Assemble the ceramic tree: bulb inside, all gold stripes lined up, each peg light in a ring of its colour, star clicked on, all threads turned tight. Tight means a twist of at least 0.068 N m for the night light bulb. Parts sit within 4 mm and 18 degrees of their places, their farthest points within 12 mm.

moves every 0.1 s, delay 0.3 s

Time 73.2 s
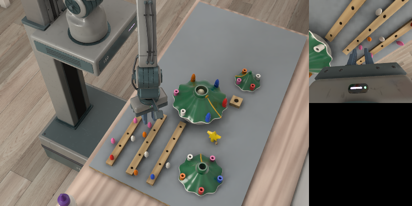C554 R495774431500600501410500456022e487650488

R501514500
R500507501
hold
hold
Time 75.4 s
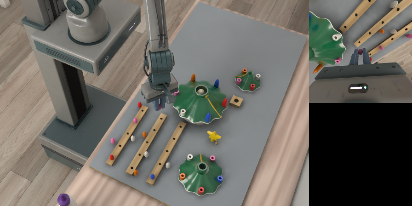C554 R507766444500600500412500452013e487644502

R518490521500498500500
R511498513
R505501506
hold
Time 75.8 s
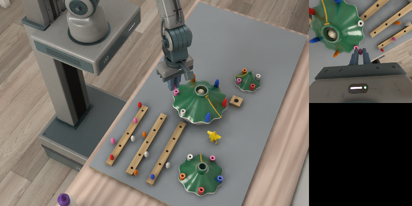C554 R516759456499600500414499448013e485641511

R500500500
hold
hold
hold
R500508500
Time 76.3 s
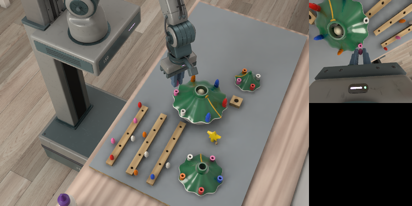C554 R518759458499600500415499448013e485640513

R500516500
R500518500
R500516500
R500513500
R500509499
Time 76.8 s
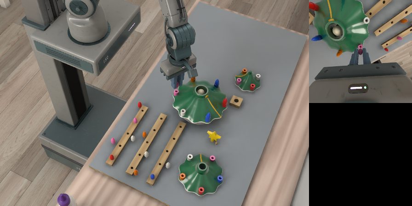C554 R518762458499600500415499448013e487642512

R500505500
hold
R500500500
hold
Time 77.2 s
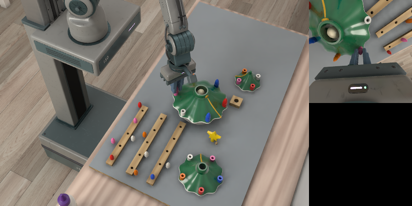C554 R518768458499600500415499448013e490644510

R500500500500499500510
R500500500
hold
hold
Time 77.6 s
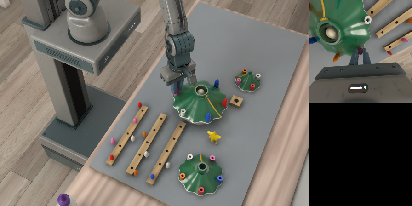C554 R518768458499600500415499448013e490644509

hold
R500499500
R500497500
R500492500
R499486499
R496481496
R492480491e489493503
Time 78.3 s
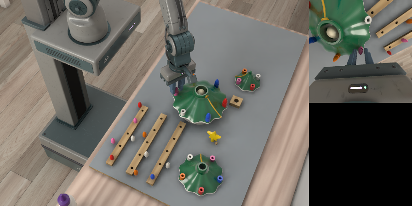C554 R518767458499600500415499447023e489643510

R482488480e492496494
R473498470e495500483
R467506463e497504475
R466510462500499500500e498507472
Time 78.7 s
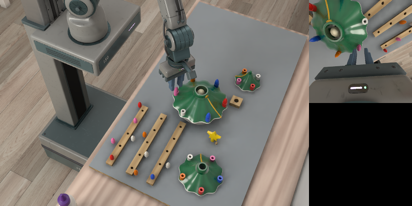C554 R516760456499600500415500447023e486641511

R466512464e499509470
R467514464500499500500e499510469
R467515464e498512467
R467516464e496513467
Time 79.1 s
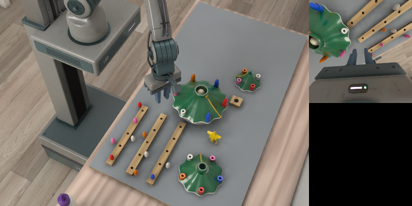C554 R504762442499600501415500447023e484642502

R469515466e495514468
R473515470500499500500e495514471
R481513479e496511478
R490510488e498507487
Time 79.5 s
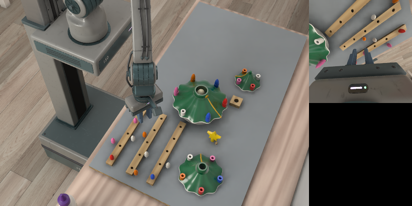C554 R490768426499600501416500446023e483647487

R496505496e500503495
R499502499
hold
hold
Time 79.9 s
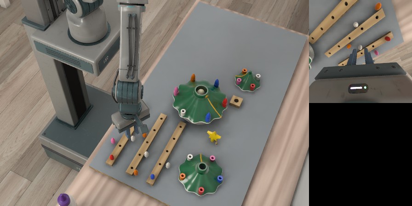C554 R481774416500600501416500445023e481652477

R501500502
R502502504
R502511503
R501519501
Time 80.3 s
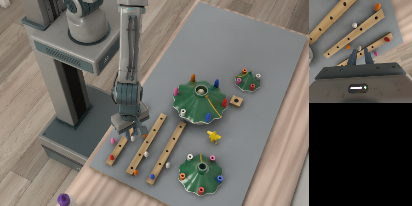C554 R481774416500600501416500445023e482653477

R500519500
R499512500
R500505500499500499500
hold
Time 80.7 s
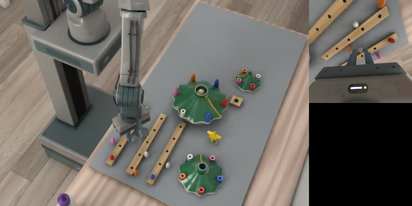C554 R481780417499600501416500445023e483655475

R500500500500500500500
R500500500500500500486
hold
hold
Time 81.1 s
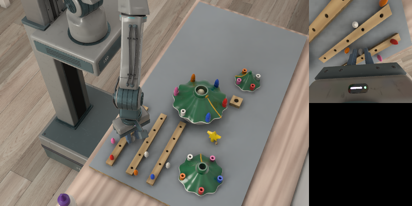C554 R481782417500600500416500445023e483656474

hold
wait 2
R500494500
R501487501
R506477504
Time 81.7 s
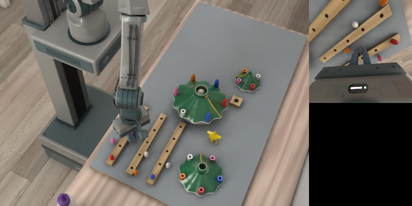C554 R481782417500600500416501445013e483656474

R514471507500499500500
R526470512500497501500
R536473516500495501500
R542478519500494500500
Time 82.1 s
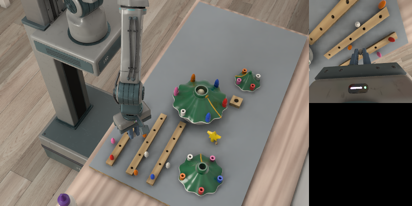C554 R483775418500600500416501445013e482653477

R544482521501493500500
R544485521501493500500e512498523
R545487521500494500500
R543489520500495500500
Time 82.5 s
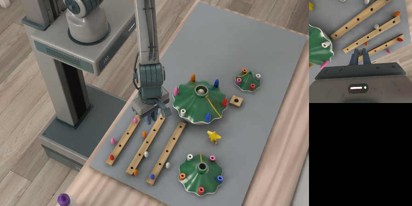C554 R499764425500600500421500439013e484648488

R538491518500496499500
R528496512500497499500
R517501508
R507503504
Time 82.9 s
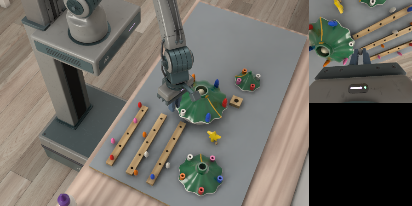C554 R517759434499600500426500432013e489647498

hold
hold
hold
R500508499
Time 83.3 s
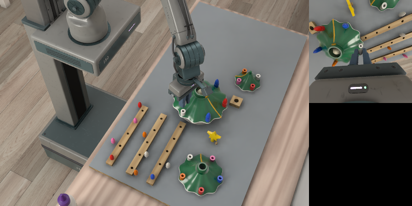C554 R524759437500600500428500431013e491648500

R499515498
R499518498
R500516499
R500513500
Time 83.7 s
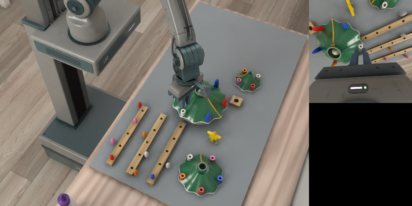C554 R523762437500600500428500431013e493649499

R500509501
R500505500500500501500
hold
R500500500
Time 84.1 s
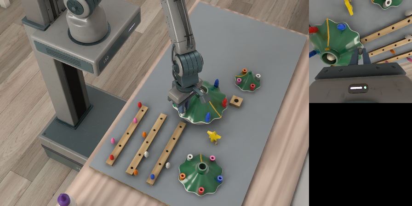C554 R523767437500600501428500431013e494651497

hold
R500500500500500500510
hold
hold
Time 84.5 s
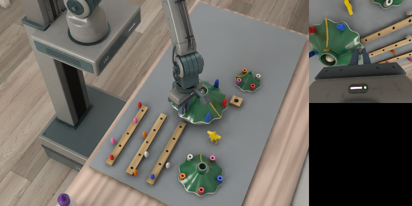C554 R523768437499600501428500431013e495652497

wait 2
R500499500
R500497500
R500490500
R500483499
R502480493
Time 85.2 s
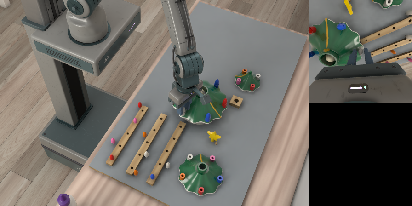C554 R523768437499600501428500431023e495652497

R504482483500502500526
R508491466500504500500
R512500454500507500500
R514505448500510500500
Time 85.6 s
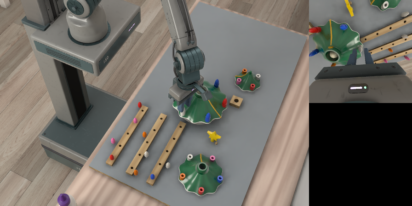C554 R524762436499600501428500431023e493650498

R513506447500511499500e515536466
R513506447500511499500
R513507448499511500500
R512508450499510500500
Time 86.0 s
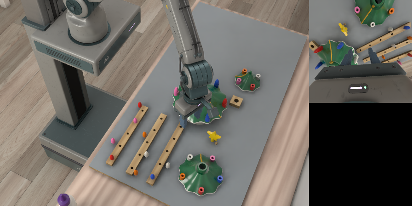C554 R529760418499600501421499439049e498659488

R512508454500507499500
R508508467500504499500
R504509481
R503505494
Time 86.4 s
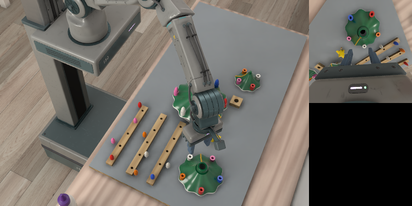C554 R534763396499600501412499452049e501677472

hold
hold
R500499500
R500501500500501500500
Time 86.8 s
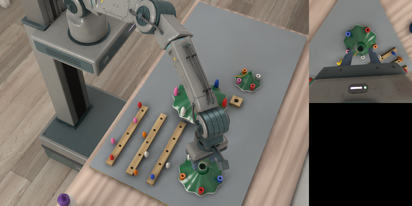C554 R537767386499600501411500455049e500688463

R500507499
R500514500
R500516500
R500514500
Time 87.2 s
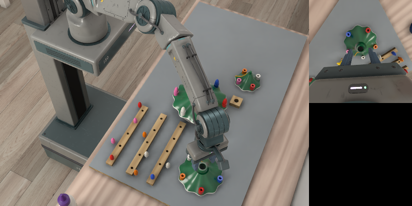C554 R537767386500600501410500456049e500688463

R499508500
hold
hold
R501500500499500500475
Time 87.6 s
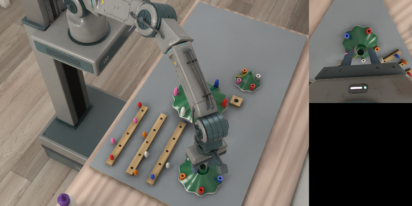C554 R537773386499600501410500456049e501691462

hold
R500499500500500500500
hold
hold
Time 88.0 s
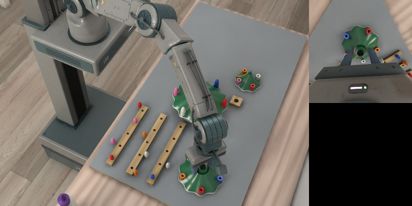C554 R537774386499600500410500456041e501691462

R500499500500500500493
hold
hold
R500490500
R500479503500501500500
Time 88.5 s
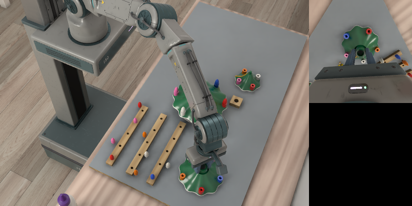C554 R537774386499600501410500456031e501691462

R499467513500507500500
R499460525500516500500
R500459536500528500500e508460538
R500465542500538501500
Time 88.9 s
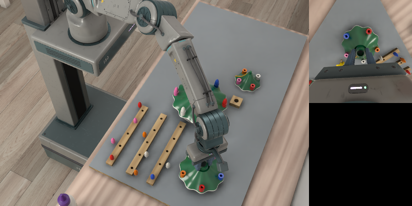C554 R537768387499600501409500458031e500689463

R501473543500545501500
R501478541500550500500
R501483540500552500500
R502486539501552500500e509487540
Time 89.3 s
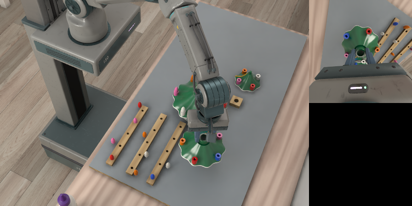C554 R537752402499600500400499502031e503672478

R503489539501552500500
R503491540500552500500
R502493544500551501500
R502495547500549501500
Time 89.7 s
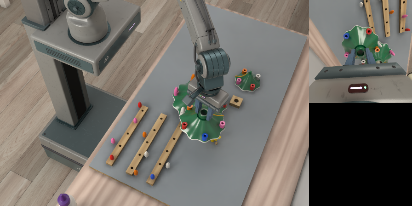C554 R537745419500600501430499572031e506663496

R503498548500544500500e504497547
R503500546500537500500
R502504534500525500500
R501507520500512500500
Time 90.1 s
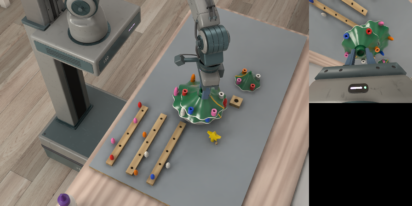C554 R538743439499600500497500600031e508659515

R500505508501504500500
hold
hold
hold
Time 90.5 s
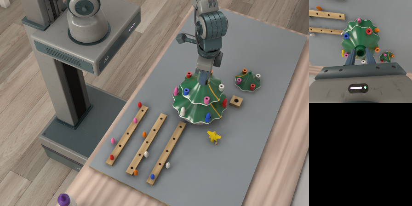C554 R539745452500600501528500596031e509659529

R500508500
R500515500
R499515499
R499511499499501500500
hold
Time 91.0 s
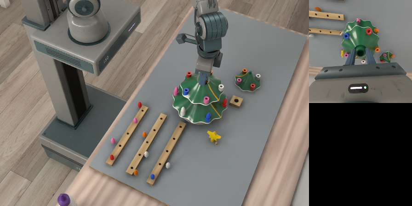C554 R539746452500600501528499596031e509660529

R500501501
hold
hold
R500501500500499500515
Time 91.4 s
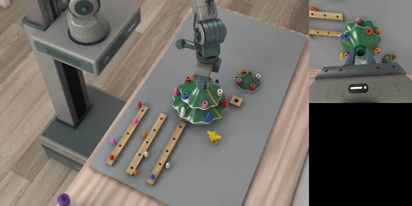C554 R539751452499600500529500596031e510661529

hold
hold
hold
R500499500
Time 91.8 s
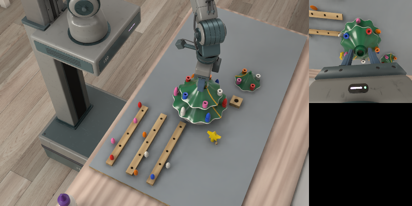C554 R539751452499600500528500596046e510661529

R500498500
R500494500
R500487499
R492485496501499500500
R480488489501496500500
R469496482500491500477
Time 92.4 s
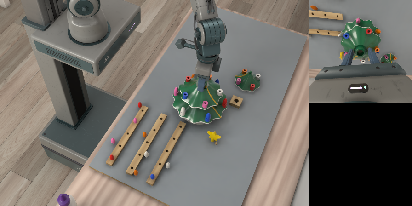C554 R539750452499600500528500596046e510661529

R463504478500486500500
R462511478500483500500e493493479
R466515479500482500500
R471517481500481500500
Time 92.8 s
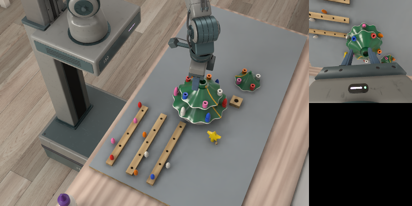C554 R531746447500600501522499598041e506657526

R473518482500481500500
R474518483500481500500
R475520483499481500500
R474521482499482500500
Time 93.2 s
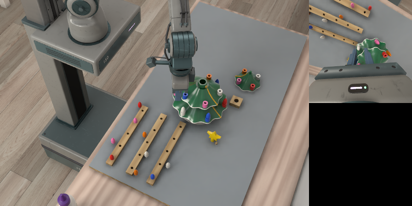C554 R517752439500600501495499600023e503654516

R471523480500482500500
R470525479500483500500
R469527478500485500500
R474525482500488500500
